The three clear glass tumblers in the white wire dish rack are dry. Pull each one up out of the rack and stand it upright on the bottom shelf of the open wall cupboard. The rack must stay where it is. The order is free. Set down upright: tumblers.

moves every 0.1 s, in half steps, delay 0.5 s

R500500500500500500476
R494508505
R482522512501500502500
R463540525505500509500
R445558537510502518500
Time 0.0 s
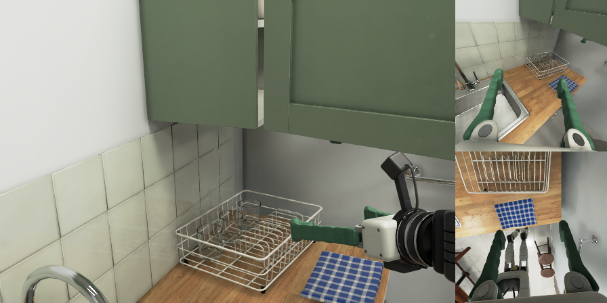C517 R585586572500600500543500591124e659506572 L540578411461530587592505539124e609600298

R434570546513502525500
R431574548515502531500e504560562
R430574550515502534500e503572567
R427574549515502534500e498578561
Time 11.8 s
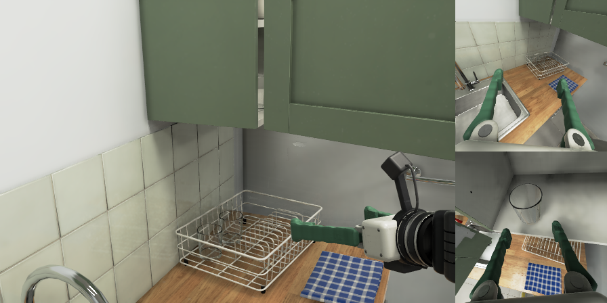C517 R537544546425565513517500599095e657510574 L541578411461530587592505539124e609600298

R490606529500506500500e480550526
R482604535499506498500e477556526
R473600540499506498500e475554520
R463596543500504500500e471556516
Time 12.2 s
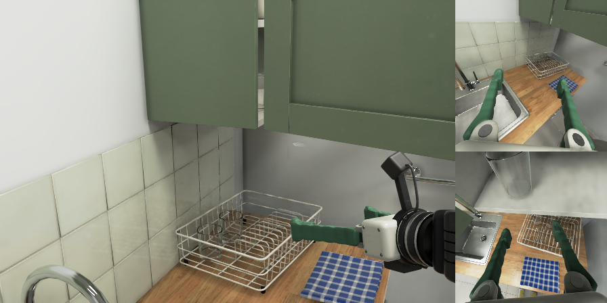C517 R549565549426565514519500598095e661518585 L540578411461530587592505539124e609600298

R456590544500504500500e474558516
R450586546500506500500e468556508
R447582549501506502500e468556505
R444582548501506502500e466556502
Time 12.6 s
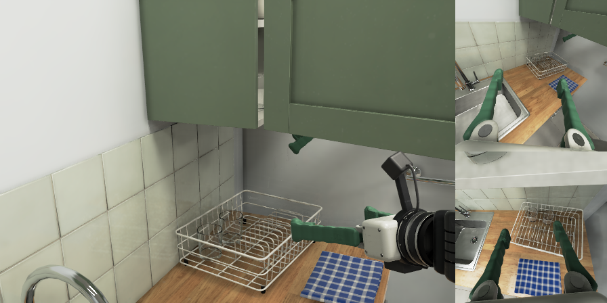C517 R547588555427566518523500597100e656528590 L541578411461530587592505539124e609600298

R444584548498506501500e469556500
R442580550500506503500e469556497
R442580550501504502500e467554491
R444580548501504502500e467554488
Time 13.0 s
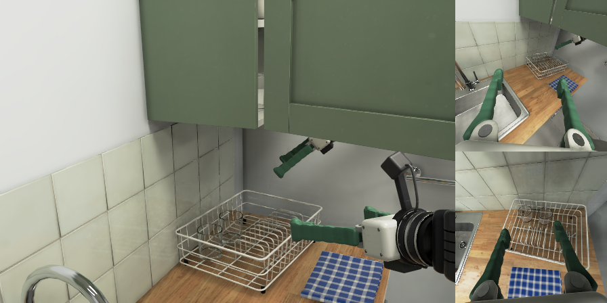C517 R537608564428566521527500596100e650540593 L541578411461530587592505539124e609599298

R444576545500504503500e467556485
R449574542e468554482
R459560536
R469538525501500502500
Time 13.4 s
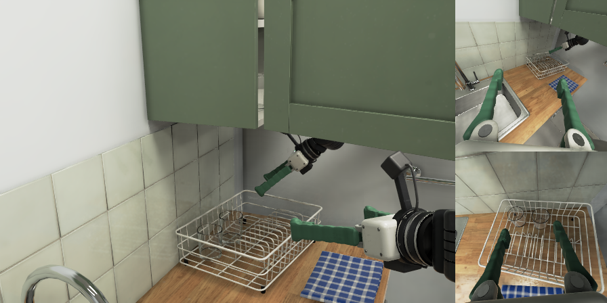C517 R525626575429566524532500595100e642552592 L540578411461530587592505539124e609599298

R481522515
R491510505
R496504501
hold
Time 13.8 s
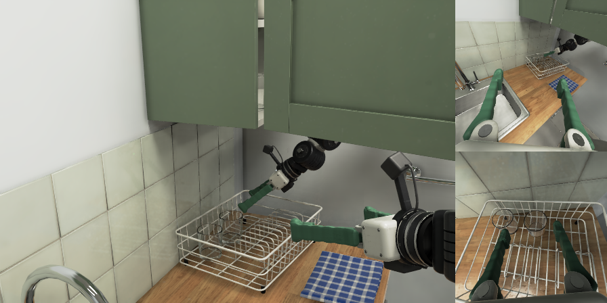C517 R514644585430566526534500594100e635564589 L540578411461530587592505539124e609600298

hold
R498500501
R494510505
R487522506
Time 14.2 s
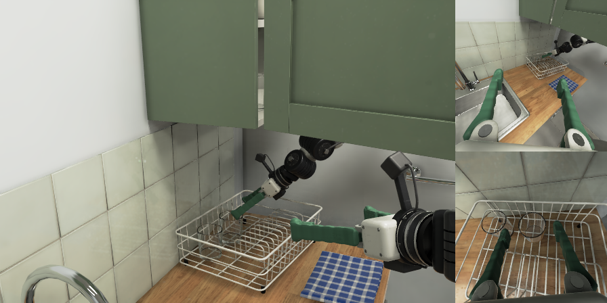C517 R509650589430566526534499594100e632569587 L540578411461530587592505539124e609599298

R476536509
R468544511498502501500
R470546511
R474538509e477528472
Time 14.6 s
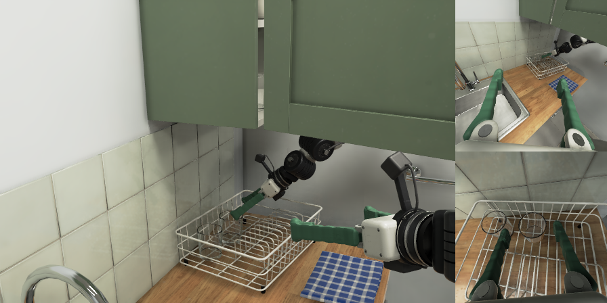C517 R509650589429566526534499594100e632570587 L540578411461530587592505539124e609600298

R481530508
R485520504
R493512504
hold
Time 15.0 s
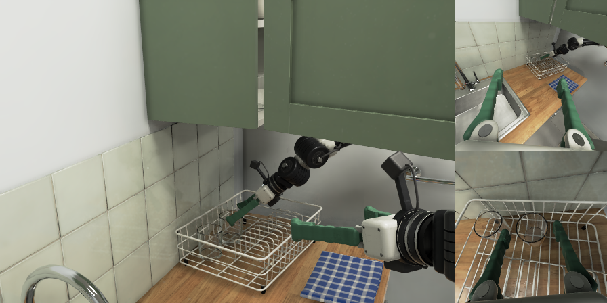C517 R504657591430566526535500594100e628576583 L540578411461530587592505539124e609600298

R500500500
R500498500500500500462
hold
hold
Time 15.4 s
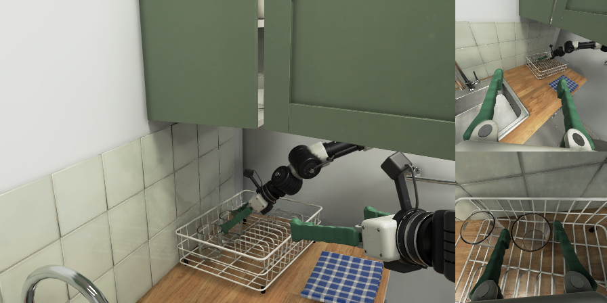C517 R500663593429566526535500594100e624581578 L540578411461530587592505539124e609600298

hold
hold
hold
hold
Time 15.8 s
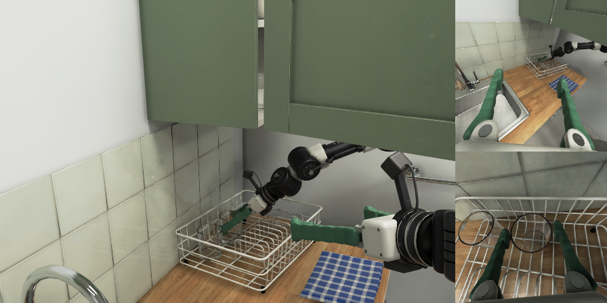C517 R499664593429566526535500594100e623582577 L540578411461530587592505539124e609600298

hold
R503482497
R506462498
R510438497
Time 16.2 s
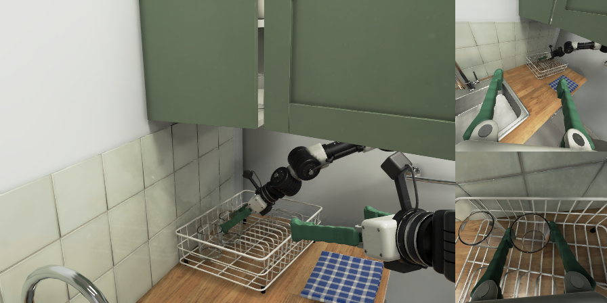C517 R499664593429566526535500594079e623582577 L540578411461530587592505539124e609600298

R515424493e516446520
R520406489e522432521
R525396487e526428523
R537396482e534430526
R548402476e541434528
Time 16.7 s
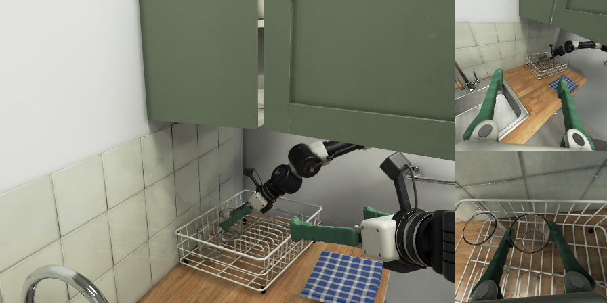C517 R500661593429566526535500594079e624580579 L540578411461530587592505539124e609600298

R560408472500498500500e547438529
R572420467e552440530
R576422464e552442530
R579430461e550452521
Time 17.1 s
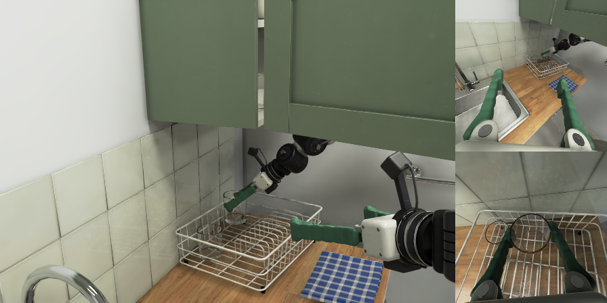C517 R503645591429565526535500594079e629566584 L540578411461530587592505539124e609600298

R579430461499498498500e551450518
R579430461
R581430463
R579428461
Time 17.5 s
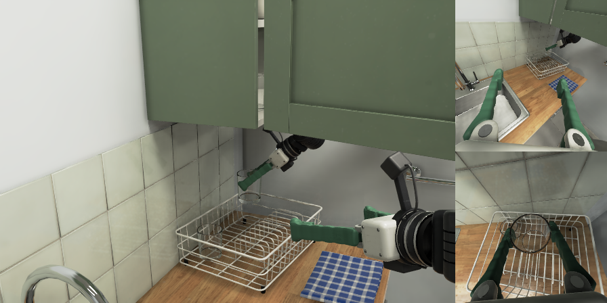C517 R516622585429565526534500594079e640553590 L540578411461530587592505539124e609600298

R573422463500498500500e546448499
R567416468e545442492
R555408473e541444487
R544400477e536446484
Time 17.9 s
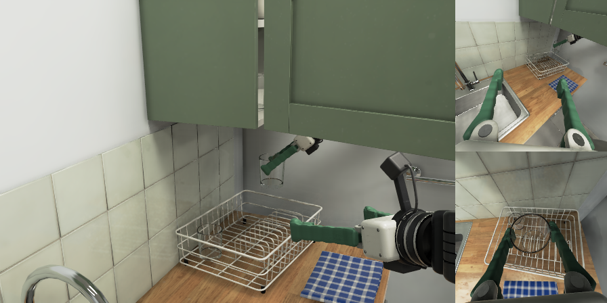C517 R532609578429565525533500594079e651542595 L540578411461530587592505539124e609600298

R530394483500498497500e530448480
R518388490e525450477
R507388496e518454472
R500386497e513456469
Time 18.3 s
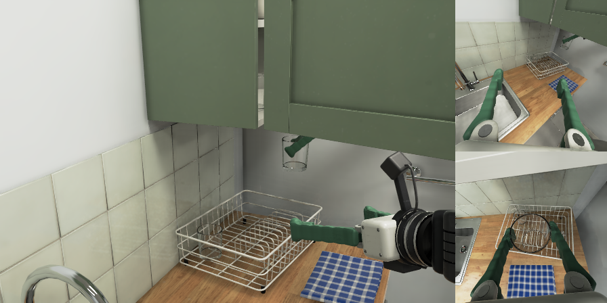C517 R550591569428565524532500595079e662532595 L540578411461530587592505539124e609600298

R499390498e509458467
R499398498501500502500e508460468
R497424500e505470475
R498450501e503480482
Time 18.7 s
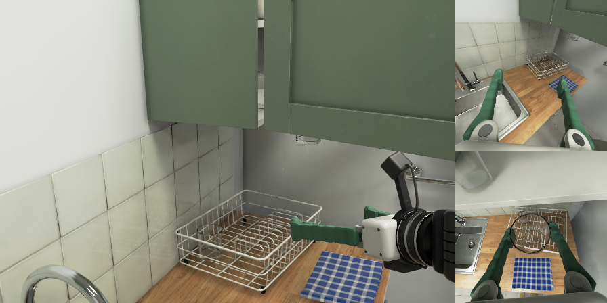C517 R557568566429566524531500595079e668521591 L540578411461530587592505539124e609599298

R498476501e502492490
Re503498497
R500498500
hold
